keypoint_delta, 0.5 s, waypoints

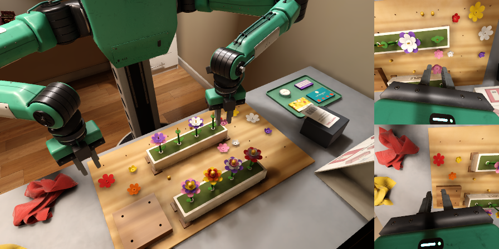R -275 505 369, 0 100 0, 79 0 61, 25. L 93 546 569, 1 100 0, 97 0 24, 26. Base. Camera 709, -3 70 71, 100 5 0

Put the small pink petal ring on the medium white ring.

R499500500 L415479529496501497504501503 B500500500
